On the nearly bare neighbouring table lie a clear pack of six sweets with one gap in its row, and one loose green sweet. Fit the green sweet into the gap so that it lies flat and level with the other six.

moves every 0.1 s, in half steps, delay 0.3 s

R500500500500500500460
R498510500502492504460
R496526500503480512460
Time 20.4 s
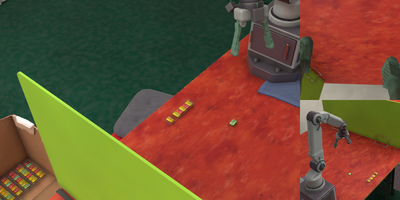C544 R568681489509592463595504532100

R496540500504468521460
R496548500507458529464
R494548501508452531500
R494546499511450529500
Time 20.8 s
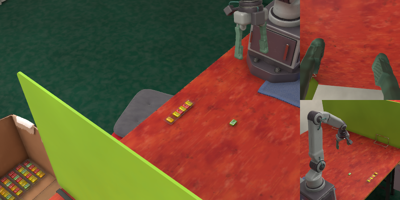C544 R567686489506594465589511544051

R494544499511450529500
R494542499511450529500
R494542499509448527500
R496544500509446523500
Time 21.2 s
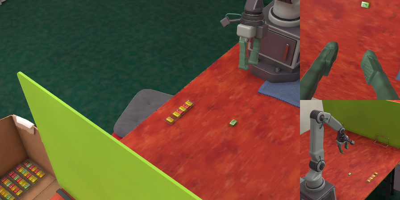C544 R566695489497596472567523570035

R496544500509446523500
R494544499507448523500
R494544499506448521500
R496546500506446521500
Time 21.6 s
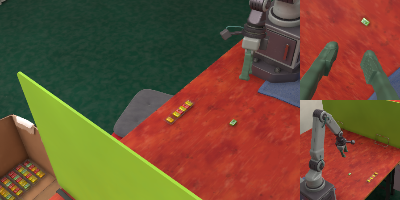C544 R565705489488596475530527592035

R496548498506446519500
R496550500508446517500
R494552499510446515500
R494556499513444514500
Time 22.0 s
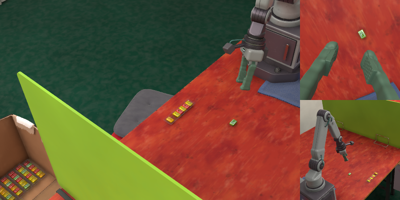C544 R564716488483595473482523596035

R494564499513444514500
R494574499510444515500
R496572500509452513500
R496558500509464507500
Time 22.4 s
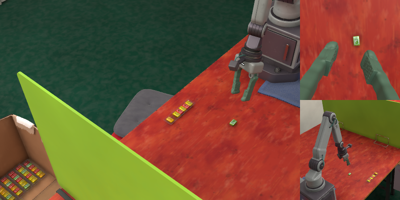C544 R562728488484595475443512581035

R498538502510478503500
hold
R500502500
hold
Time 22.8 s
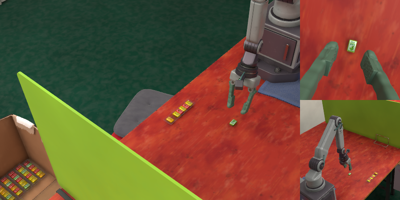C544 R561741488484596477422503563035

hold
R500504500502500496500
R498512500509502493500
R496518502515502490500
R498520504519502488500
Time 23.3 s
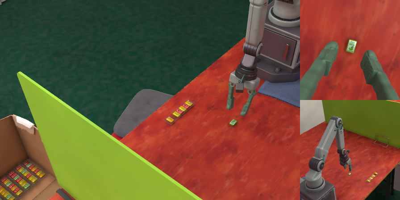C544 R561741488485596478422503562035

R496524504522502486500
R496528502522502484500
R496532502517502488500
R496536502511502493500
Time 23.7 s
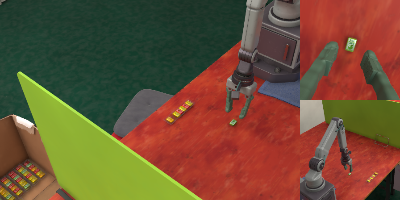C544 R561745488492599489423501564035

R496528502
R498512500
hold
hold
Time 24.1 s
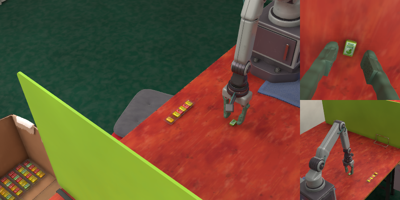C544 R560752488500600500424500565035

hold
R502502498
R502506498500500500494
R502508498
R500508498
